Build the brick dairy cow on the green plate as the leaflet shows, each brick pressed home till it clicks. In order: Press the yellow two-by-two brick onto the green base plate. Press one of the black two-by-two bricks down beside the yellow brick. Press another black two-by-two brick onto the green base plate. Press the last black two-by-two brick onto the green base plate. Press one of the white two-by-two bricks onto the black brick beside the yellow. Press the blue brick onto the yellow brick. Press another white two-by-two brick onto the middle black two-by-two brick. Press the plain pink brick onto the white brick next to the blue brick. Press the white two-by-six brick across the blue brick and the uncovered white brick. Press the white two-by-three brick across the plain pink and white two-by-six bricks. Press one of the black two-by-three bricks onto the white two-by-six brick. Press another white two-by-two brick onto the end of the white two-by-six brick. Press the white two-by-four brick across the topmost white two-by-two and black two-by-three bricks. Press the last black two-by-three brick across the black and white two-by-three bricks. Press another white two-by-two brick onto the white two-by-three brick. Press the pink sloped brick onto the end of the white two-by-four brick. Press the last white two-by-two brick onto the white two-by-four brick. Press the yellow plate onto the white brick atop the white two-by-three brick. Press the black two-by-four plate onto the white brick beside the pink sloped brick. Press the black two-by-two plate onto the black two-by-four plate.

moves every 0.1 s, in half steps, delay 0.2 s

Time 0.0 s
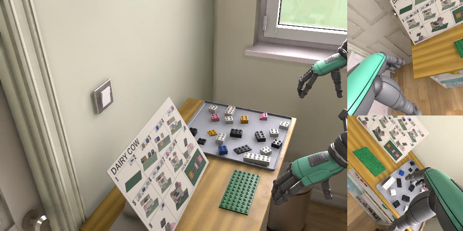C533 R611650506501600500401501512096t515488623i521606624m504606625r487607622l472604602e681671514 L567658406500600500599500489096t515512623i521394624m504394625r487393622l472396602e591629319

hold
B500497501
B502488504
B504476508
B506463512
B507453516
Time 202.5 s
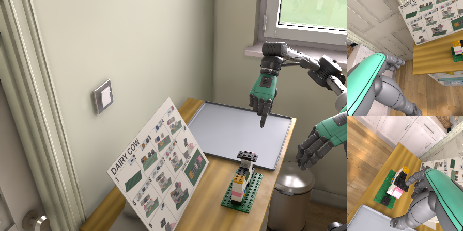C533 R569669505501600500455501411054t515500625i515594626m506544574r490540566l478539559e638661568 L581640417500600500600500502096t515512623i521394624m504394625r487393622l472396602e611630340

done
